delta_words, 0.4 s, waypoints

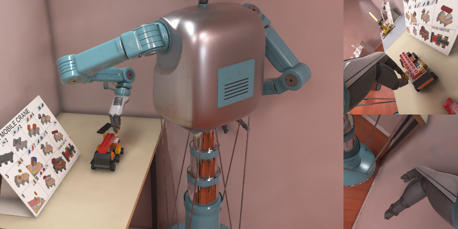R 298 994 1808, 41 91 -5, -78 38 51, 96, tips 15 -12 123, 21 106 124, 4 106 125. L -233 859 1576, 0 100 -1, 16 1 99, 3, tips 15 -33 124, 16 -58 126, 6 -44 64. Base. Camera 982, 0 45 89, 100 1 0

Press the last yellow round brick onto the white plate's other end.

R right 0t500500500i500500500 L down 9 near 3 tipleft 1 close 3t502482494i503518493m500500500 B500500500
